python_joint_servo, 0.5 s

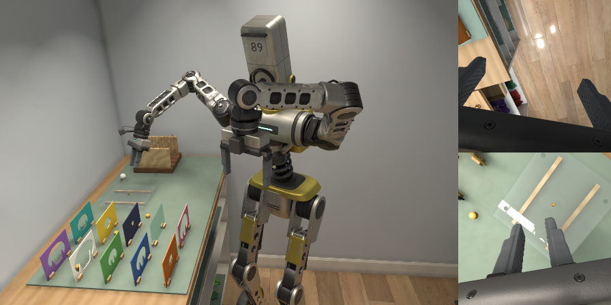R joints 53 119 -75 113 -81 43 5, 299 -549 180, 41 -5 -91, -18 -98 -3, 26. L joints 135 26 -121 66 -51 99 -147, 499 196 431, 0 0 -100, 0 100 0, 110. Torso joints 442. Base. Camera 1152 668 860, -71 -57 -41, -61 79 -4
right.servo_j([0.925, 2.084, -1.301, 1.971, -1.406, 0.751, 0.081])
right.gripper.move(0.026)
left.servo_j([2.349, 0.449, -2.109, 1.158, -0.892, 1.729, -2.569])
left.gripper.move(0.110)
torso.move(0.442)
base.move(0.000, 0.000, 0.000)

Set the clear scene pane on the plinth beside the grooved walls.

right.servo_j([0.870, 1.859, -1.132, 2.088, -1.608, 0.800, 0.230])
left.servo_j([2.348, 0.449, -2.109, 1.156, -0.891, 1.731, -2.570])
